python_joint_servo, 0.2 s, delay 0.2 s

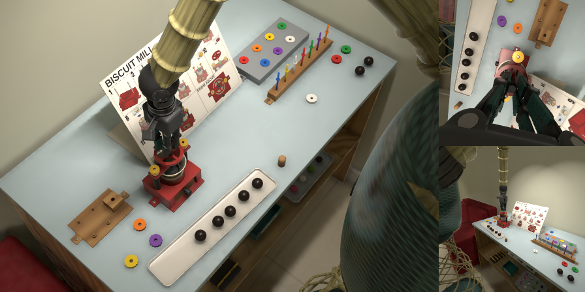R joints 132 -9 22 108 -26 -25 140, 678 33 1003, 1 1 -100, 100 -8 1, 15. Torso joints 792. Base. Camera 146 552 2062, 33 -46 -83, -81 -58 0
arm.servo_j([2.307, -0.159, 0.391, 1.888, -0.456, -0.441, 2.442])
arm.gripper.move(0.015)
torso.move(0.792)
base.move(0.000, 0.000, 0.000)

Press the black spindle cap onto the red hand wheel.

arm.servo_j([2.291, -0.168, 0.381, 1.886, -0.455, -0.423, 2.441])
arm.gripper.move(0.000)
